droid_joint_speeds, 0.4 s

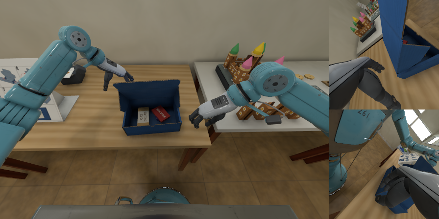R joints 63 55 -50 128 95 -74 -31, 379 -138 945, 7 4 -100, -8 100 3, 24, tips 15 27 124, 21 66 125, 4 66 125. L joints 74 36 -45 84 75 -91 -32, 573 216 953, -1 21 -98, -37 91 19, 96, tips 15 9 124, 21 -103 125, 4 -104 126. Torso joints 253. Base. Head 0 52. Camera 166 1 1301, 62 0 -78, 0 -100 0

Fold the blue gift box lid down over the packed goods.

[0.00, 0.00, 0.00, 0.00, 0.00, 0.00, 0.01, 0.75, 0.000, 0.000, 0.000, 0.000, 0.000, 0.000, 0.000, 0.000, 0.000, 0.57, -1.05, -0.66, -1.21, -0.30, -0.38, 0.61, 0.00, 0.000, 0.000, 0.000, 0.000, 0.000, 0.000, 0.000, 0.000, 0.000, 0.000, 0.000, 0.000, 0.000, 0.00, 0.00]
